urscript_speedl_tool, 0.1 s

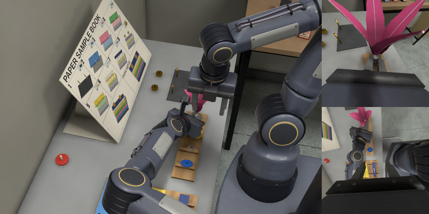R 121 849 686, 0 100 0, 97 0 -22, 59. L 114 1104 853, 44 57 69, 84 0 -54, 12. Base. Camera 1134, 0 78 63, 100 0 0

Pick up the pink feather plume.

speedl(in_tool([0.000, 0.000, 0.000, 0.00, 0.00, 0.00]), a=5) # right
rq_move(118) # right
speedl(in_tool([0.077, 0.003, -0.050, 0.00, 0.00, 0.00]), a=5) # left
rq_move(255) # left
set_base([0.000, 0.000, 0.00])
